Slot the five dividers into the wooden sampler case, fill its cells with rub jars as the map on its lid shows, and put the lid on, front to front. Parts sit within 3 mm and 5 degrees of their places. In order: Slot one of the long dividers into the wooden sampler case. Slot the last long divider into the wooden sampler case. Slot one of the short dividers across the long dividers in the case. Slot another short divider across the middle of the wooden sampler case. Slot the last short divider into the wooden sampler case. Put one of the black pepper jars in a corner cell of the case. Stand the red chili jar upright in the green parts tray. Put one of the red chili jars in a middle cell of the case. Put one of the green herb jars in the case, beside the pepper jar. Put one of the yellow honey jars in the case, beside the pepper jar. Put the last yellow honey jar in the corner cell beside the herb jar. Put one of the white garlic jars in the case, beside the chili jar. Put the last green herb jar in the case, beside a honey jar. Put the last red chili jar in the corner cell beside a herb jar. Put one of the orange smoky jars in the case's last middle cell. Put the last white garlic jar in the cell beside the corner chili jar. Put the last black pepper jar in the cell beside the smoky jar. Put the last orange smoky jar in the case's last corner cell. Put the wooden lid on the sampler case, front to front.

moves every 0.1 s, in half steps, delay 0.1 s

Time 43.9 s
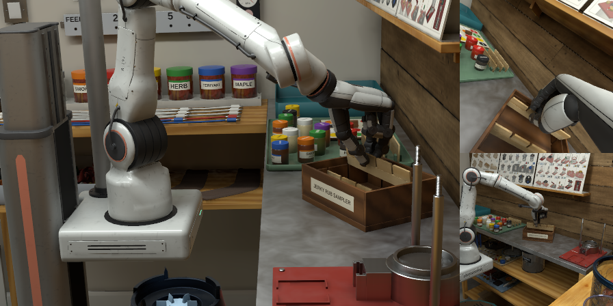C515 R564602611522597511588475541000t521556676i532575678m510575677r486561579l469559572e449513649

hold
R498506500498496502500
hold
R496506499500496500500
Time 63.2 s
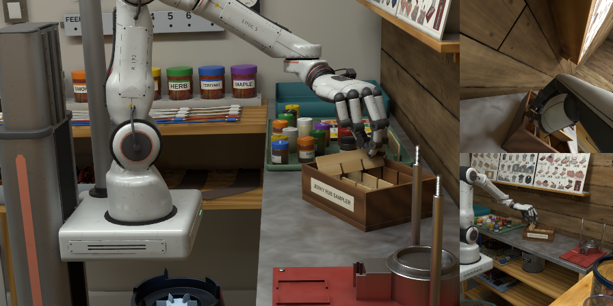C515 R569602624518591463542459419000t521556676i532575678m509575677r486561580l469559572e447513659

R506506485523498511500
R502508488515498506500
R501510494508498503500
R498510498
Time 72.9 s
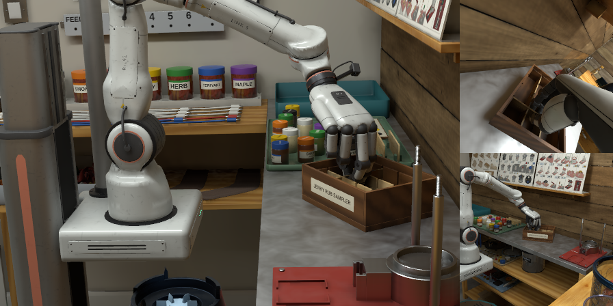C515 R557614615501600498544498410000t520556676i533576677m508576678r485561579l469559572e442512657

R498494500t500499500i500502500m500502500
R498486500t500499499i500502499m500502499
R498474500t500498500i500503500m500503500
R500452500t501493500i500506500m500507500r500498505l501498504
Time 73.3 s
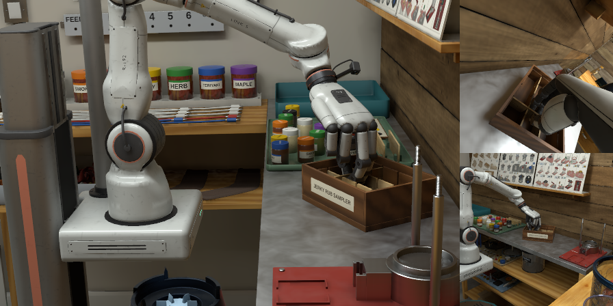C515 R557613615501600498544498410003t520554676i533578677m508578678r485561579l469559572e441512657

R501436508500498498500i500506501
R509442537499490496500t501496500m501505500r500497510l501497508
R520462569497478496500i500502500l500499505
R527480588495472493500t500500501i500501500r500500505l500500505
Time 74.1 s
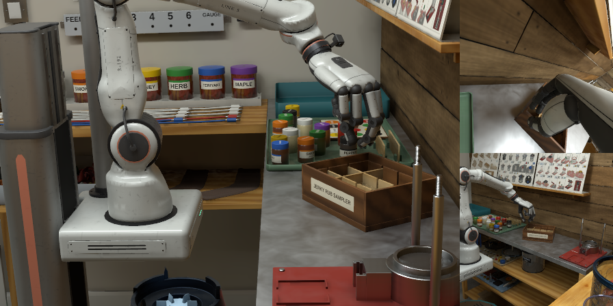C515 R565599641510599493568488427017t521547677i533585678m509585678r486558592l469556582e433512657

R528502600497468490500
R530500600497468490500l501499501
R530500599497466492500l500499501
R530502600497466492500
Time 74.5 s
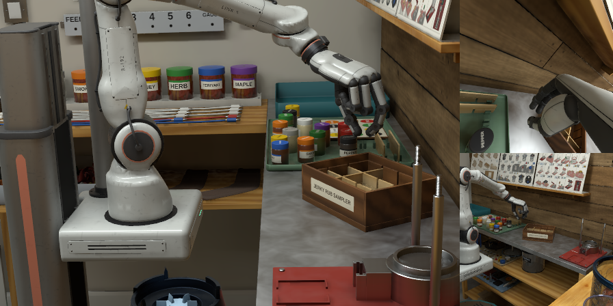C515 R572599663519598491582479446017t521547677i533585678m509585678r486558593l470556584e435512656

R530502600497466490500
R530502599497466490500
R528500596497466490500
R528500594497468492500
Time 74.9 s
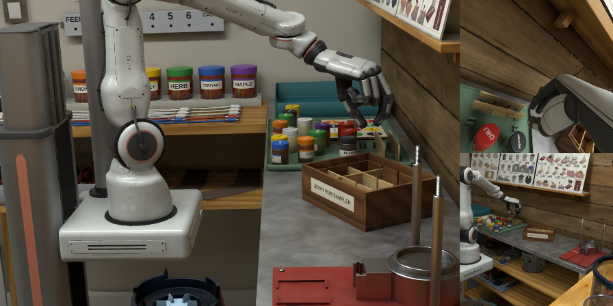C515 R579599685527596493591472469017t521547677i533585678m509585678r486558593l469555585e440512658

R528502594497468492500
R526506584499470492500
R520512569499476492500
R514520546501484494500
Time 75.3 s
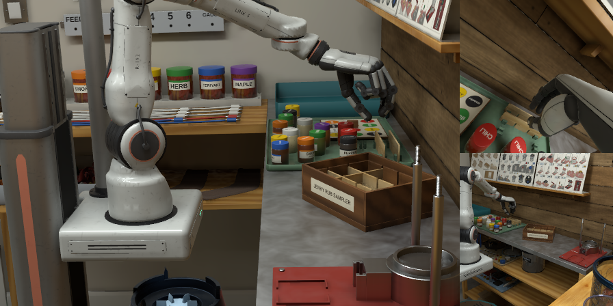C515 R585600705533594496594467491017t521547677i533585678m509585678r486558593l469555585e447513661

R507528525501490496500
R503524508
R500518502
hold
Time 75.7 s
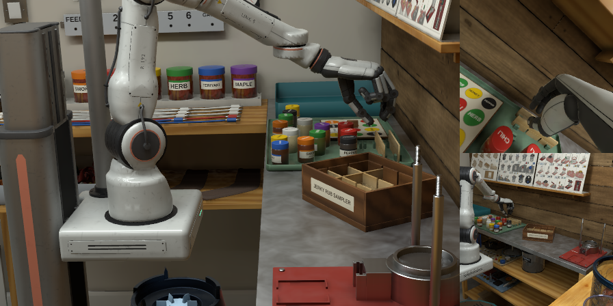C515 R587605710535593497593465497017t521547677i533585678m509585678r486558593l469555585e450513663

hold
hold
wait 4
R499498496
hold
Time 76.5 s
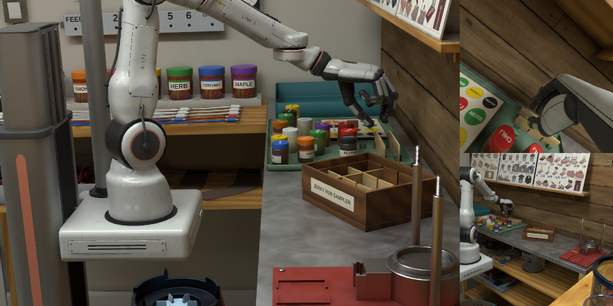C515 R587606710536593498593464496017t521547677i533585678m509585678r486558593l469555585e450513663

hold
hold
R498506500
R498514500
R498526498
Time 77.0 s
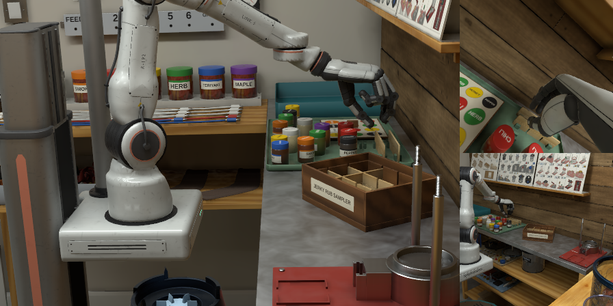C515 R587606710536593498593464496017t521547677i533585678m509585678r486558593l469555585e450513663

R500532498
R500532498
R498526498
R498518498
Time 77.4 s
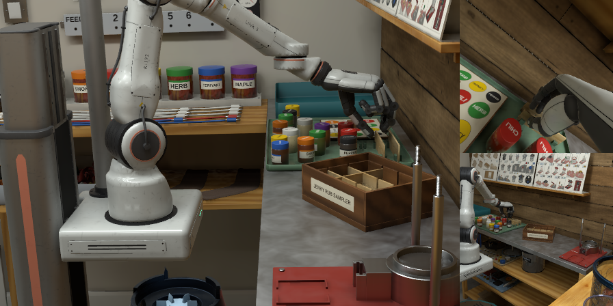C515 R587613710535593498593464496017t521547677i533585678m509585678r486558593l469555585e454514665

R498512498
hold
hold
hold
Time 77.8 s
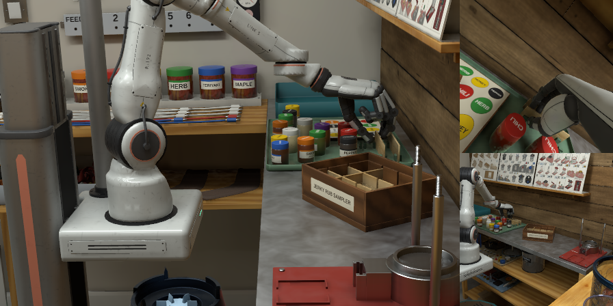C515 R587616710535593498593464496017t521547677i533585678m509585678r486558593l469555585e454514665

hold
R498498500t500504500i500498500m500498500
R498500500t500506500i500496500m500495500
Ri500496500
Rt500505500i500496500m500495500
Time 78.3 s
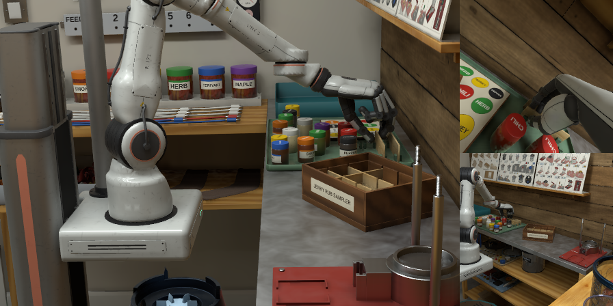C515 R587616710535593498593464496008t521552677i533582678m509581678r486558593l469555585e455514666

Rt500505500i500496500m500495500
Rt500505500i500495500m500495500
Rt500500499i500495500m500499500
Rt501508497i500497499m500497498
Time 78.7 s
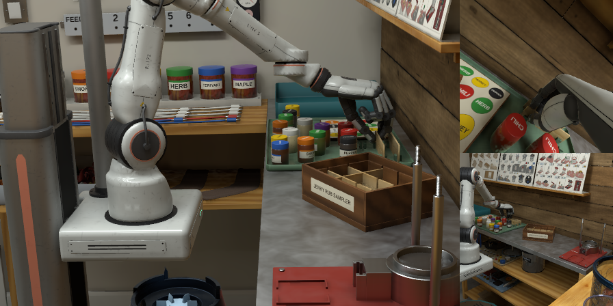C515 R587616710535593498593464496002t521555677i534578679m509578679r486558593l469555585e454514666

Rt502521492i498492496m499491495r500500497l501501497
R500498498t504533487i497488494m499486493r500500496l501501496
R500488498t504535485i496485493m499485492r500500496
R500474498r500500496l501501496
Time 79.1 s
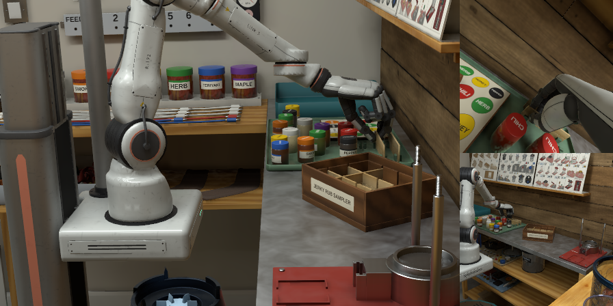C515 R587616710535594498594465496000t521557676i533577677m509577677r486558590l470556581e454514665

R500450498r500500496
R501432496t504533486r500501496l501501497
R499420494r500501496l500501497
R496418485500504500500
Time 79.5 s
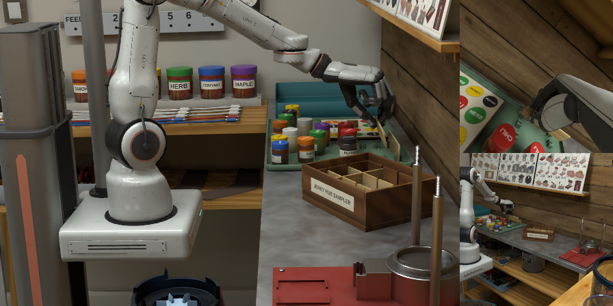C515 R587602710536593498593464496000t521558676i532577677m510576677r486558585l470557577e449513662

R491432459500512498500r500501496l500501497
R489450430498522498500
R485476409498528498500r500501497l500501497
R484492401498532500500r499501497
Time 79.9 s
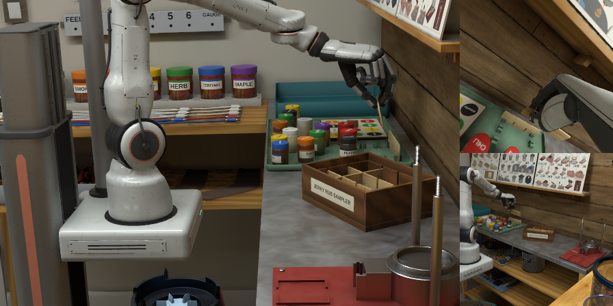C515 R585591696536593492591463483000t521558676i532577677m510577677r486559582l469559574e441512659

R483500397496532499500
R485500397496532498500r499502498
R485502397496534498500
R485502397496534498500
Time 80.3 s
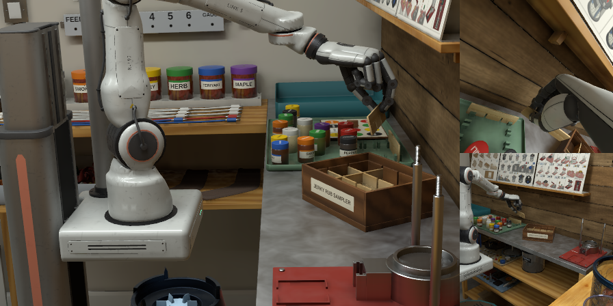C515 R582591674535592483584461462000t521558676i532577677m510576677r485560579l469559572e438512657

R484500399494534499500
R485498397494534499500
R485500395496534498500
R485502395496534498500
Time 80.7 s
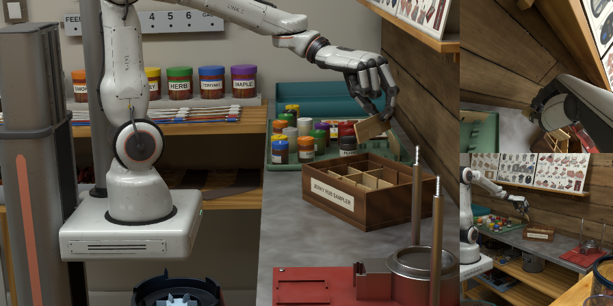C515 R579591652531592474573460444000t521558676i532577677m510576677r485561579l469559572e437512657

R485500397494534497500
R485500397494534497500
R486500400494534497500
R488502404494532499500
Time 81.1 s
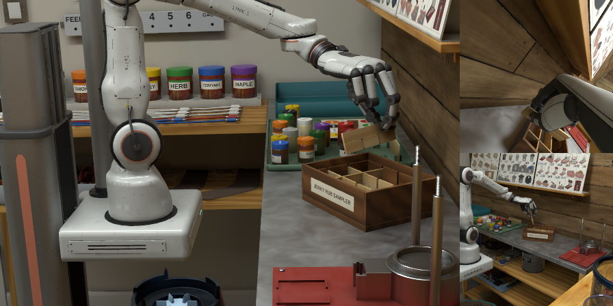C515 R575591629525591466556458429000t521558676i532577677m510576677r485561579l469559572e440512658

R489504412496528499500
R489506424496524498500
R491512446496518498500
R494520465496512499500
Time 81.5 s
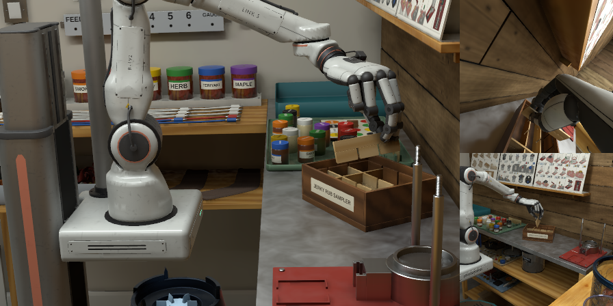C515 R573593613519590461543457421000t521558676i532577677m510576677r485561579l469559572e445513658

R498520482
R499516494
R498508498498502500500
hold
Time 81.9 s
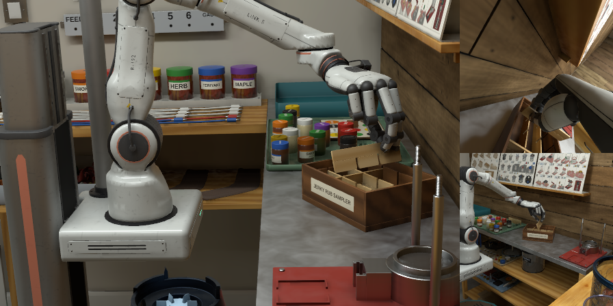C515 R573597611518590459541456420000t521558676i532577677m510576677r485561579l469559572e448513658

hold
hold
hold
R496504501496496503500
R495510505491494505500
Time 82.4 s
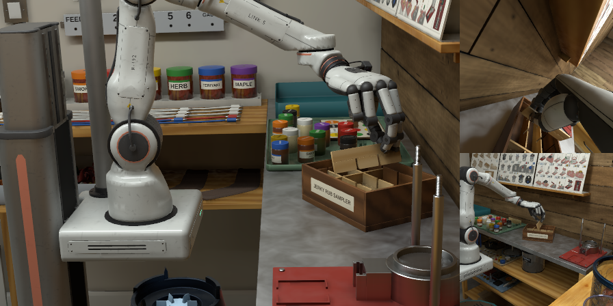C515 R573597611517589458542455421000t521558676i532577677m510576677r485561579l469559572e448513658

R498510504492496503500
R500508502
R502506502500500502500
R504504502t503532486i498486495
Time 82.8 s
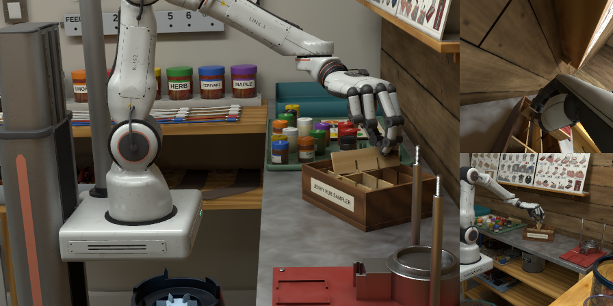C515 R573599611516588455544453424000t521558676i532577677m510576677r485561579l469559572e449513658

R502502500
R498500498500500498500
R496500498502500496500
R496504498503500494500
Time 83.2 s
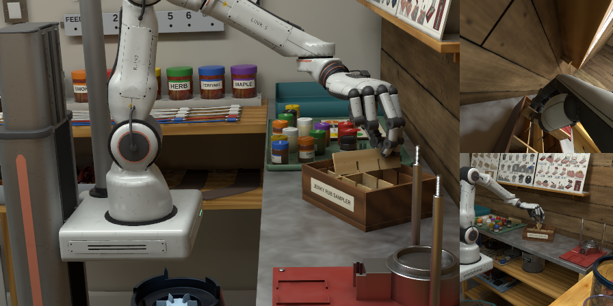C515 R573600612517588455544453423000t521558676i533577678m510577677r485561579l469559572e450513658

R494508497503500494500
R494510499502500496500
R496506499
hold
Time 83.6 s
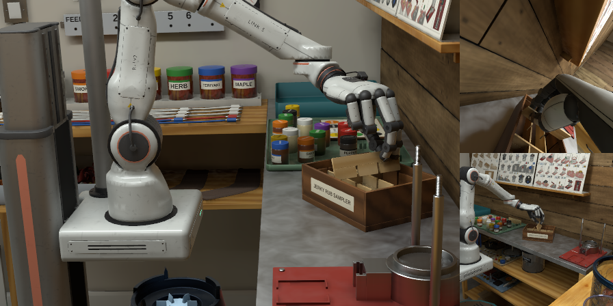C515 R573601612520588457542453422000t521558676i533577678m510577677r485561579l469559572e449513658

hold
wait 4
R498500500500500498500
R498500500502502496500
R498502500
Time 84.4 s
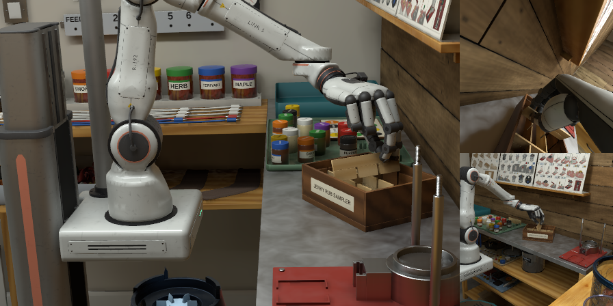C515 R573602612520588457542453422000t521558676i533577678m510577677r485561579l469559572e449513658

R498504502
R498504502
R498502502
R498502502500502500500
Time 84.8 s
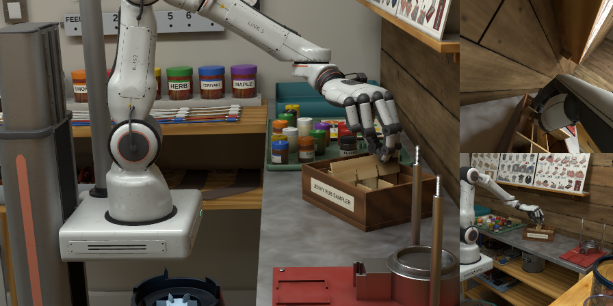C515 R572603612521588458541453422000t521558676i533577678m510577677r485561579l469559572e449513658

R498502504500504500500
R496502503504498502500
R496500499507494505500
R499498494513500506500
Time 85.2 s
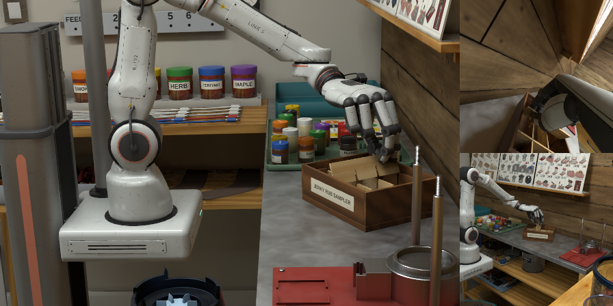C515 R572603613519590460542456421000t521558676i533577678m510576677r485561579l469559572e449513658

R503498488519506508500
R506498485523502511500
R506498485523498511500
R503500490515498506500
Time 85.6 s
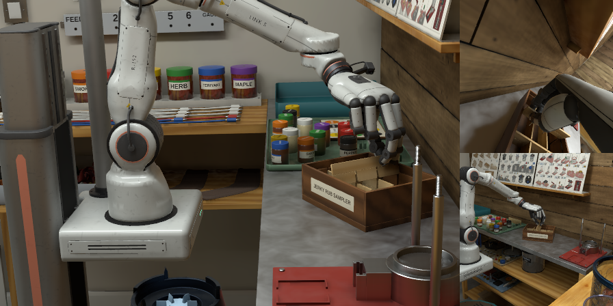C515 R573603611512596474544472415000t521558676i533577678m510576677r485561579l469559572e450513657

hold
hold
R498498500
hold
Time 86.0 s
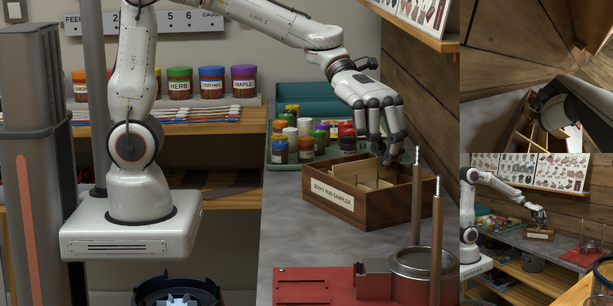C515 R573603611511597477544474414000t521558676i533577678m510576677r485561579l469559572e450513657

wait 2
R500498498502500500500
R500498498504500501500
R501500496506498503500
R499500496506498503500
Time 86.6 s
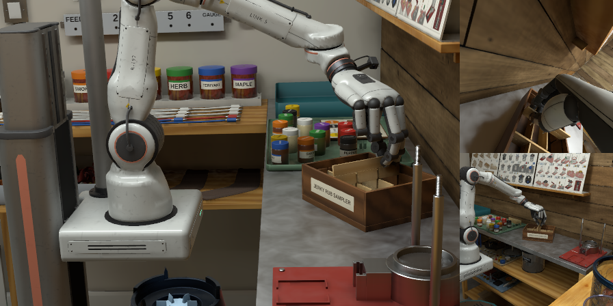C515 R573603610511597479545476414000t521558676i533577678m510576677r485561579l469559572e450513657

R499500496506500501500
R500498498504500501500
R501500496504498502500
R501500496506498503500
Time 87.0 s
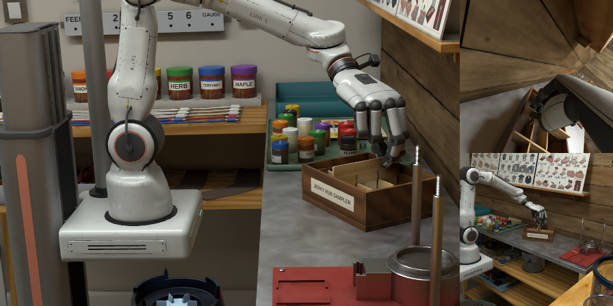C515 R573604610509598482546480413000t521558676i533577678m510576677r485561579l469559572e450513656

R499500496506500501500
R499500496506500501500
R501500496506500503500
R501498496506498503500t504533486i497486494m498487494
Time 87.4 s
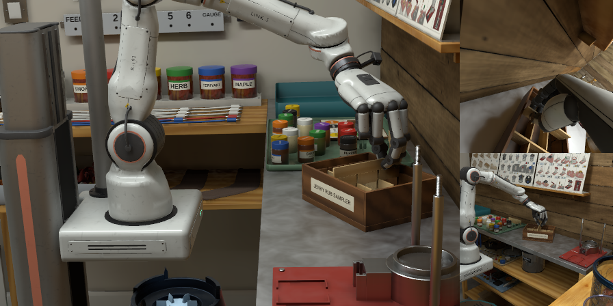C515 R573604609508599487546485413000t521558676i533577678m510576677r485561579l469559572e451513656

R499498496504498501500
R499500496504500501500
R500502498506500503500
R500504498
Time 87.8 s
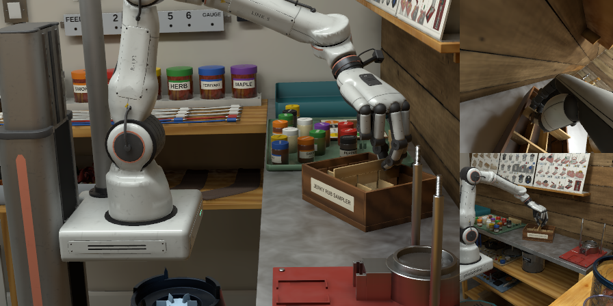C515 R574605609506599491547489412000t521558676i534577678m509576677r485561579l469559572e452513655

R498506498502498500500
R498510498
hold
hold
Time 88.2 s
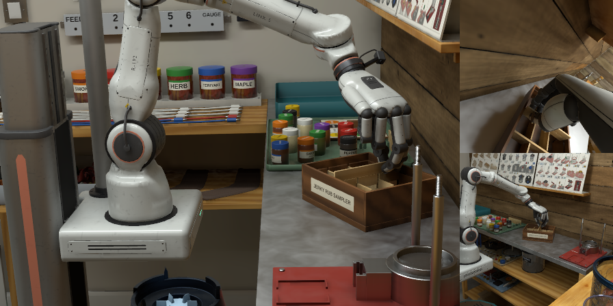C515 R574606609505600493548491413000t522558676i534577678m509576677r485561579l469559572e452513655

hold
Rt502526489i498489495m499490496
Rt501519493i498492497m499494498r500501499l500501499
Rt501512496i499495498m500497499
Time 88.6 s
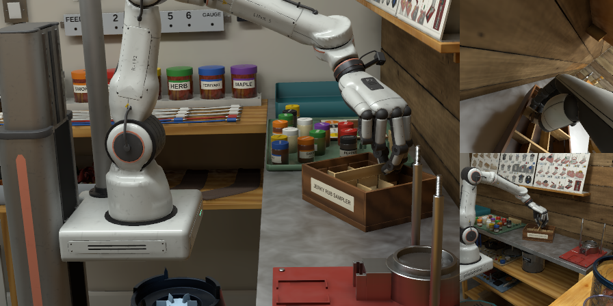C515 R574606609505600492548491413000t522558676i534578677m508577678r485561579l469559572e452513655

R496500499t500509497i499497499m500498499
R491500495t500506498i499497499
R481500490t499504498i499498499m500498499r500500501l501499501
R468500484t498503499m500499499r500499502l501499502
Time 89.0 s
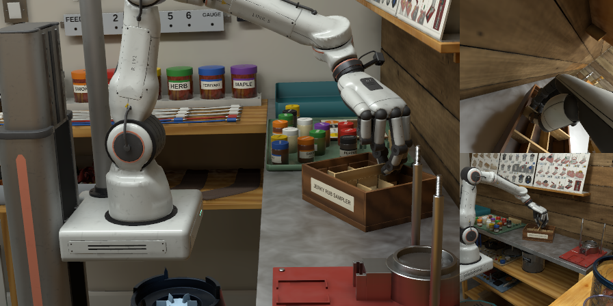C515 R572607608505600492548491413000t523557677i533579678m509578678r486561579l468560572e451513655

R460500481t498503499i500499499r500499504l502498503
R460500483500500502500i500499500r500499504l501498504
R464500483t499503499m500499500r500499504l501498504
R473500489500502502500t499502499i500499500r500499504l501499504
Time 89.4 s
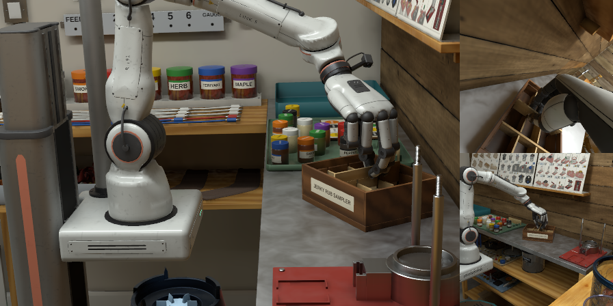C515 R564607604505600492548491413001t521556677i534579678m509578678r486560584l469557576e445512656

R483498492m500499500r500499504l501499503
R491500495r500499503l501499503
R496500498500500502500r500499503
Rt500502500
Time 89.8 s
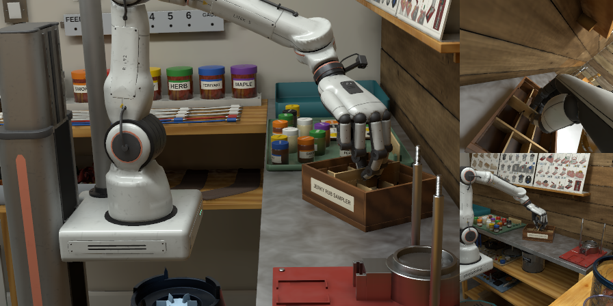C515 R562607603504600492547491412002t521556676i534579678m509578678r486558588l470556580e443512656

Rl500500501
Rr500500501
hold
Rl501500501
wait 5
R500500502
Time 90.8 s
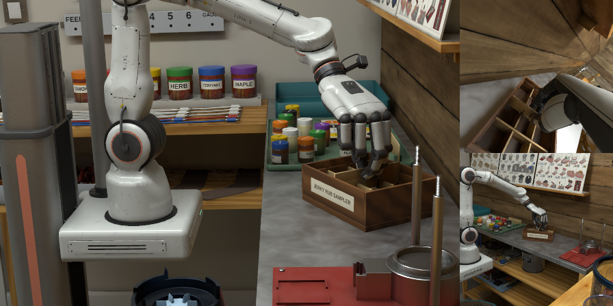C515 R562607603504600492547491412002t521556677i534579678m509578678r486558590l470556581e444512656

hold
hold
R498498500
Rt501504499i499498500m500498499r500499501
